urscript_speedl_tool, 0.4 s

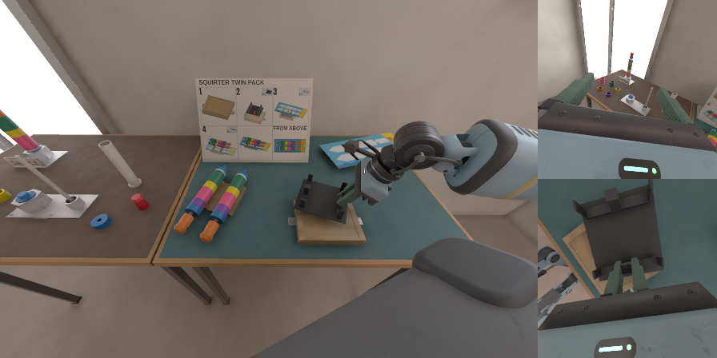R 203 387 308, -35 93 13, 35 0 94, 16. L -557 71 -28, -58 7 81, 82 8 57, 110. Base. Head -22 45. Camera 465, 0 71 70, 100 0 0

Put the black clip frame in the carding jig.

speedl(in_tool([-0.039, -0.039, -0.010, 0.24, -0.01, -0.60]), a=5) # right
rq_move(232) # right
speedl(in_tool([0.000, 0.000, 0.000, 0.00, 0.00, 0.00]), a=5) # left
rq_move(0) # left
set_base([0.000, 0.000, 0.000])
set_head([0.00, 0.00])
